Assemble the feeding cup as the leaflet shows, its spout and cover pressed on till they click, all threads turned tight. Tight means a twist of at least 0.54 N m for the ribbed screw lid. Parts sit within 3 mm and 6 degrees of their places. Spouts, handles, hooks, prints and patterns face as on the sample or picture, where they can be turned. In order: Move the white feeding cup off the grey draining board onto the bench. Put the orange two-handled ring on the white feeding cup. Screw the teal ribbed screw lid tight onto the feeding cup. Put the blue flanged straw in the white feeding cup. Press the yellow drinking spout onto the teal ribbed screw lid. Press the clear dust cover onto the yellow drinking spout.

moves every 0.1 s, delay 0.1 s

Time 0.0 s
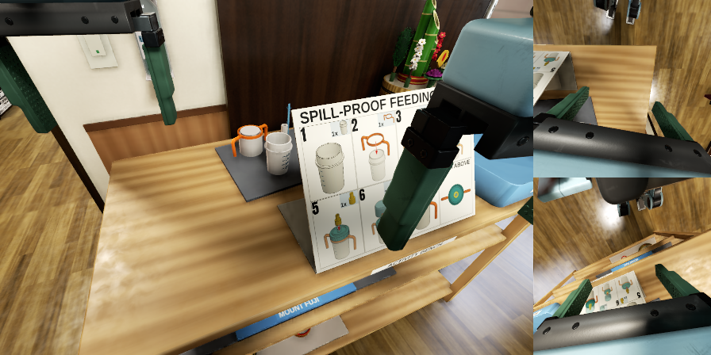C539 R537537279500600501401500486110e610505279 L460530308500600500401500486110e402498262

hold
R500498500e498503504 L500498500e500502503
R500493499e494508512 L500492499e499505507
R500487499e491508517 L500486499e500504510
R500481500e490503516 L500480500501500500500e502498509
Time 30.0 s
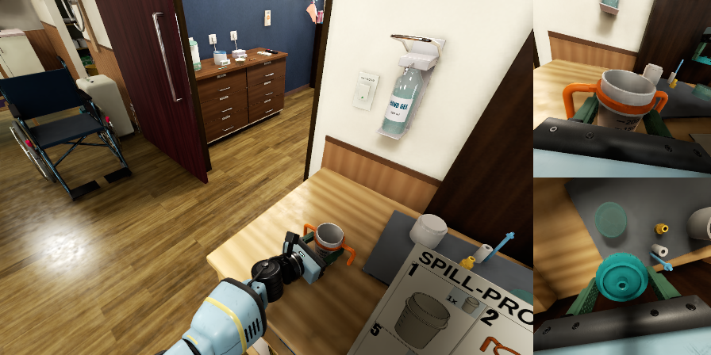C539 R663618326500600500431500573079e643549253 L545641353581511558558500419065e456612263

R438501514500478500500
R438502514500478500500e496497514
R437501513500479501500e493497520
R437500513500479501500e491497523
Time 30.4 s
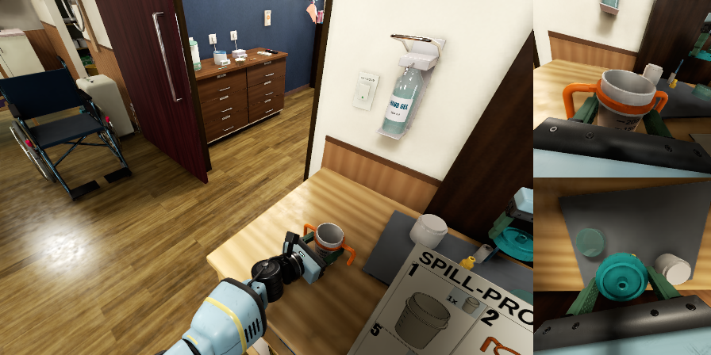C539 R634617333501600500410501544079e641548259 L545641353581511558558499419065e456611263

R438502512500479500500
R438501513500479500500
R437502512500478500500
R437501512500478500500e480498534
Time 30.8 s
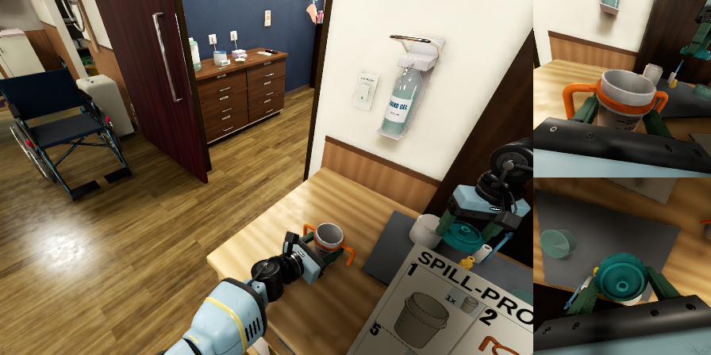C539 R610618338500600500402500517079e637548268 L545642353581511558558499419065e457611263

R438501511500479501500e477497535
R438500511500479501500e474498535
R438500511500479500500e470499535
R438501511500479500500e466500535
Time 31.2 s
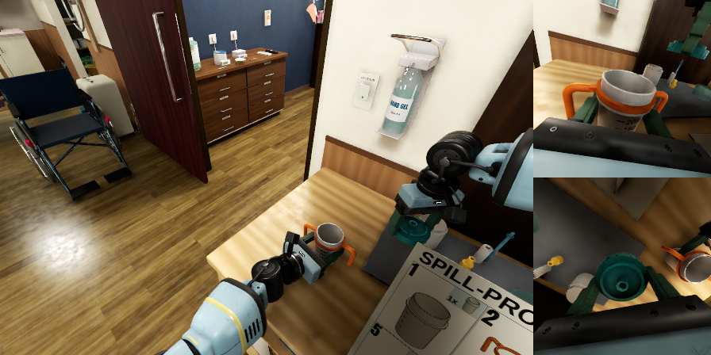C539 R582618343500600500401500484079e627547283 L545641352581511558558499419065e456612262

R437501511500479500500e462500534
R439503510500480500500
R445509509501482500500
R456517507501485500500
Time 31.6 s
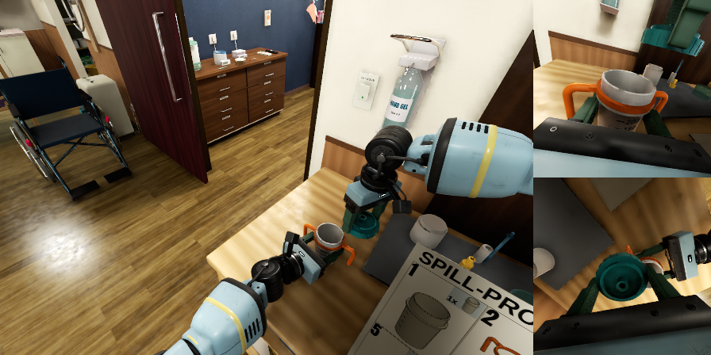C539 R552619348500600499413500451079e607548301 L545641353581511558558500419065e456612262

R475520504500491501500
R492519502500497501500
R500511501
hold
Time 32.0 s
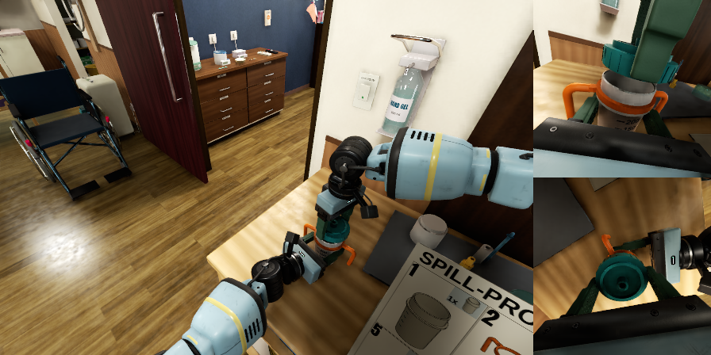C539 R543626350500600499419500442079e601552304 L545641353581511558558499419065e456612262

R500500500
hold
hold
R500501501
R498503501
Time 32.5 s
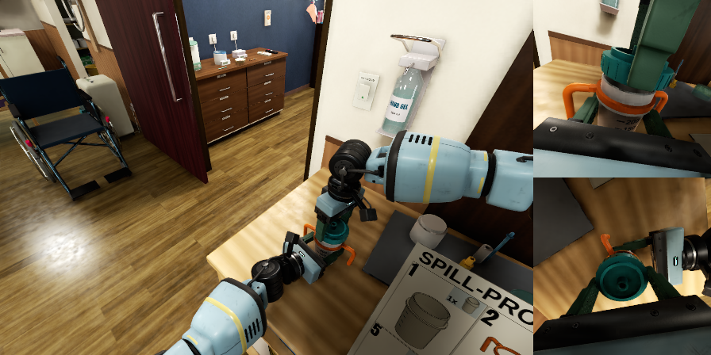C539 R543627350500600500419500442079e601552304 L545641353581511558558500419065e456612263

R498504501
R500505501
R501506500
R500506500
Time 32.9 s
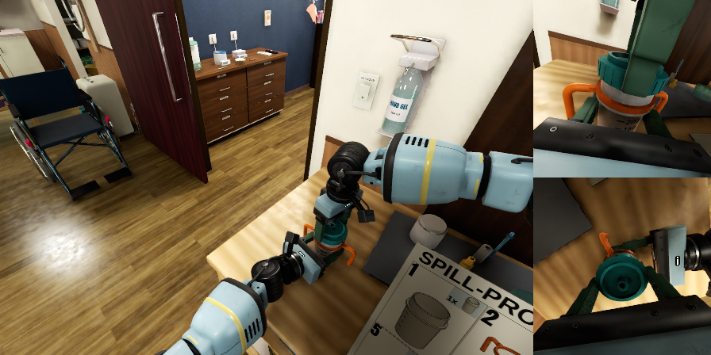C539 R542629350500600500419500442079e600553304 L545641353581511558558499419065e456612262

R500505500
R500505500
R500505500
R500506500
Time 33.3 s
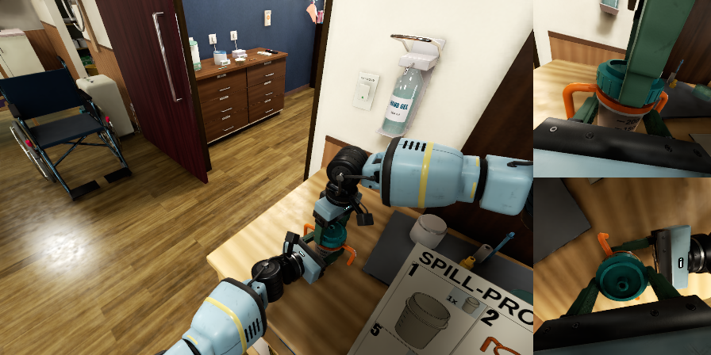C539 R542632350500600500419500442079e600554304 L545641353581511558558499419065e456612263

R500507500
R500500500 L500500500
hold
hold
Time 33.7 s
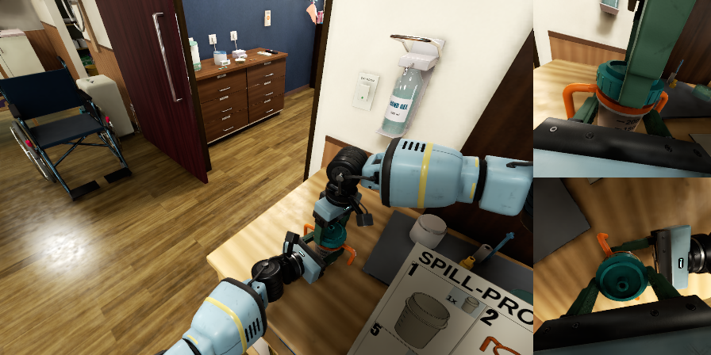C539 R542632350500600500419500442079e600554304 L546641353581511558558499419065e456611263

hold
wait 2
R500501500500524500500
R500502500500548500500
R500502500500556500500
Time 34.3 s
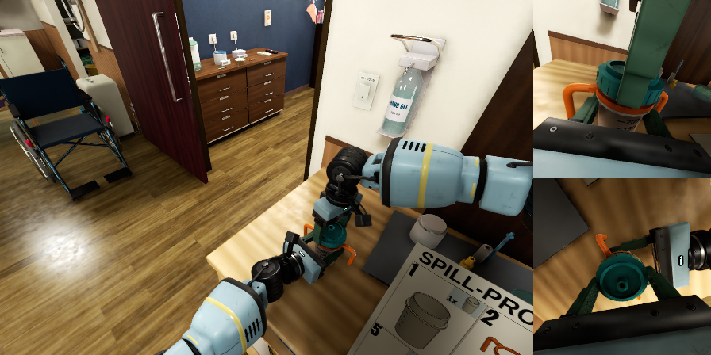C539 R542632350500600500411500454079e600555304 L545641353581511558558499419065e456612263

R500502500499557500500
R500502500499557500500
R500502500499557500500e498500501
R500502499498557500500
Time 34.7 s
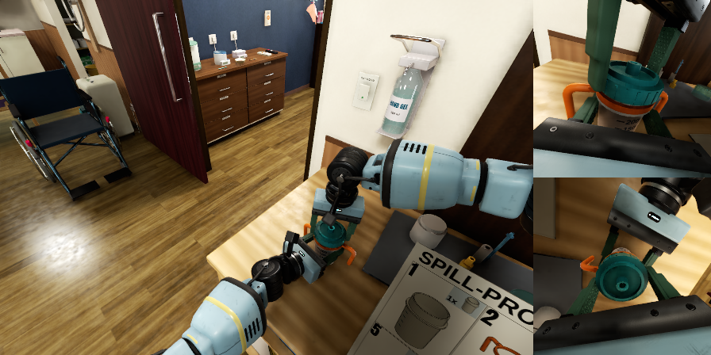C539 R542632350500600501407499536079e600556304 L545641353581511558558499419065e456611263

R500502499498557500500
R499502499498557501500
R499502499498558501500
R499502499498558501500
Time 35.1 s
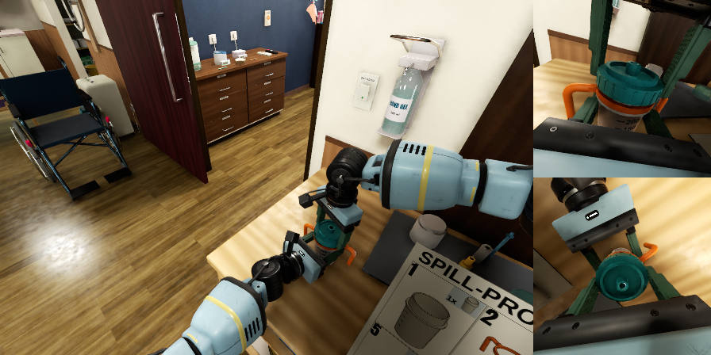C539 R542632351501600502477498597079e600557304 L545641353581512557558499418065e456611263

R499502499498557501500e499501501
R499502500498557502500
R499502500499557502500
R498502500499557502500
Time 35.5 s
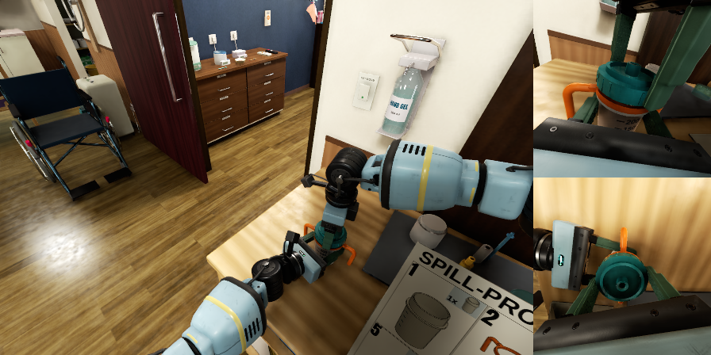C539 R542632350501600501550498587079e600556304 L546641353581512557558499418065e456611263

R498502500499557502500
R498502500499557502500
R499502500500557502500e501502499
R499502500500557502500
